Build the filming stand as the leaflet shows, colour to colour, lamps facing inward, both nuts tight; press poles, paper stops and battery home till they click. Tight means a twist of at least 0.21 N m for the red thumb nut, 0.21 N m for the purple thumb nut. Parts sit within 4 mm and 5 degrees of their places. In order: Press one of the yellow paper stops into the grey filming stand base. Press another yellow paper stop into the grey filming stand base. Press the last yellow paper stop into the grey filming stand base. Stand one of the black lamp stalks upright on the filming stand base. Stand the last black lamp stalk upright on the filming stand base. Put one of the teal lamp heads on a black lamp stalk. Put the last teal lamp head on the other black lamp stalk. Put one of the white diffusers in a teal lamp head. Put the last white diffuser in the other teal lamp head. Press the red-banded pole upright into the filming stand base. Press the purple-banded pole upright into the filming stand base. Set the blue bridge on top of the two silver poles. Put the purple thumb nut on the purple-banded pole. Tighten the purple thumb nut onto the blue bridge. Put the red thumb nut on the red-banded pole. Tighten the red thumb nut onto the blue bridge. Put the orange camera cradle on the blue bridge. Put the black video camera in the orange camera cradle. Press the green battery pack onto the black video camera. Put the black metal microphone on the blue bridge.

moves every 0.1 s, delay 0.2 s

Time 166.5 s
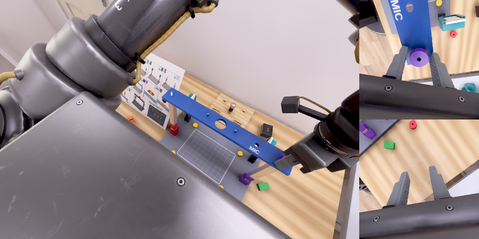C559 R624610252479588543590500544034e642545161 L564590276500600500582500558039e523503318

L499499499500468500485
L499500501500492500500
L500501501500516500500
L500500500500538500500
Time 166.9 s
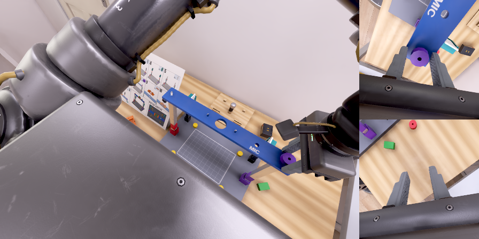C559 R624610252479588543590500544034e642545161 L564590276500600500528500596039e523503318

L500500500500552500500e496489494
L500500500499558500500
L500500500499558500494
L499500500500558500500e496488492
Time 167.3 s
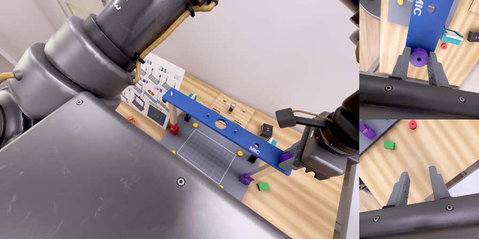C559 R624610252479588543590500544034e642545161 L564590276500600500567500574029e522501317

L499500500500558500500
L499500500500558500500
L499500500500556500500
L499500500500543501500e497491492
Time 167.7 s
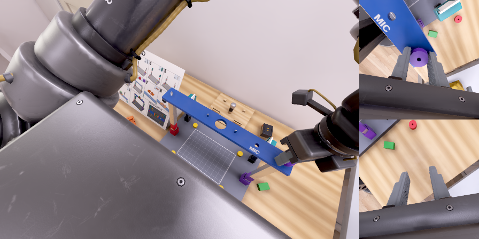C559 R624610252479588543590500544034e642545161 L564590276500600500600500502029e520496314

L499500500500529501500
L499500500500521500500
L499500500500519500500
L499500500500519501500
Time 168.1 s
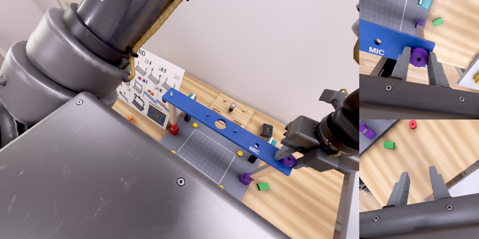C559 R624610252479588543590500544034e642545161 L564590276500600500583500444029e519493312

L499500500500522501500
L499500500500534500500
L499500500500548500500
L499500500500556501500e499497497
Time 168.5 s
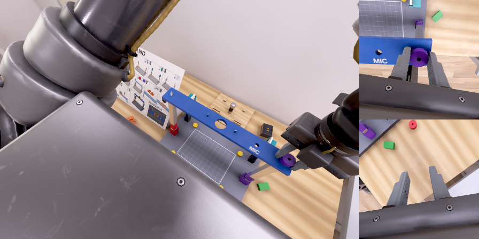C559 R624610252479588543590500544034e642545161 L564590276500600500563500423029e519492311

L499500500500557500500
L499500500499558500500e501502502
L498500500499558500500
L499500501500558500500e501502503
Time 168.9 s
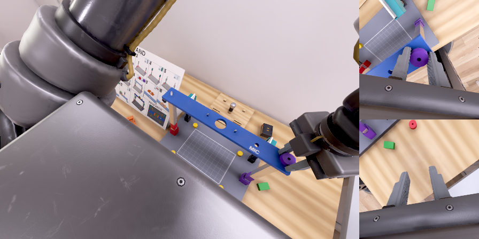C559 R624610252479588543590500544034e642545161 L564590276500600500496500400029e518490309

L499500501500559500500
L499500501499559501500e501502502
L499500501500558501500e500501500
L499500501500558500500e501503503
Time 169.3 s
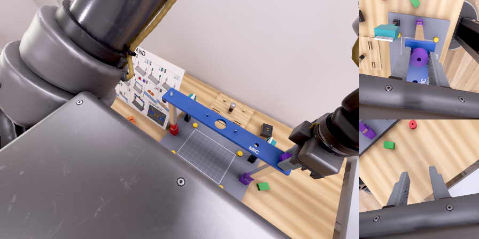C559 R624611252479588543590500544034e642545161 L564590276500600500425500434029e518490309

L499500501499558500500e500501502
L499500501499558501500e500499499
L499500501500557500500e501502501
L499500501500547500500
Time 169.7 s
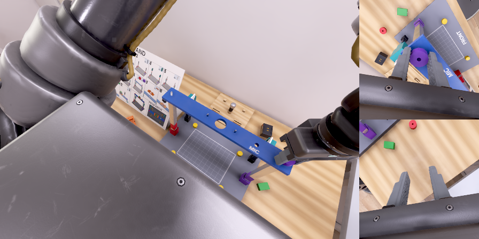C559 R624611252479588543590500544034e642545161 L564590276500600500402500520029e518491310

L500500501500534500500
L500500501500519500500
L499500501500508500500
hold
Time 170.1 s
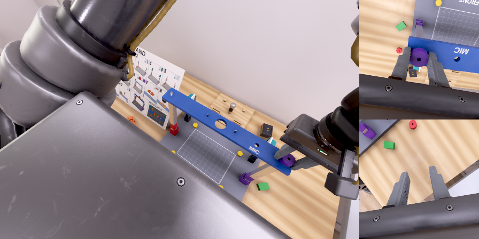C559 R624611252479588543590500544034e642545161 L564590276500600500430500571029e518490309

hold
L500500501500488500510
L500500501500475500500
L500500501500460500500
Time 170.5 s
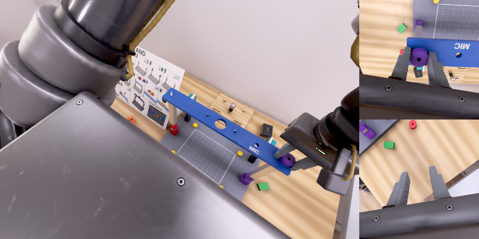C559 R624611252479588543590500544034e642545161 L564590276500600500432500574029e518490309

L500500501500449500500
L500500500500443500500
L500500499501442500500
L500500499501442500500
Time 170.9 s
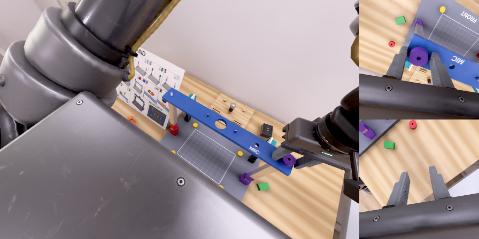C559 R624611252479588543590500544034e642545161 L564590276500600500402500522039e519494313

L499500499500442500500
L499500500500441500500
L499501501500442500500
L500500500500442500500e503508504
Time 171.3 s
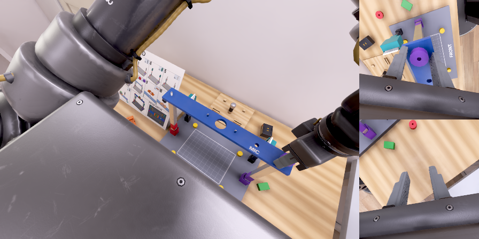C559 R624611252479588543590500544034e642545161 L564590276500600500417500444039e521499316

L500500499500442500500
L500500499501442500500
L500500500501442500500e501502500
L500500500500442500500e500499499
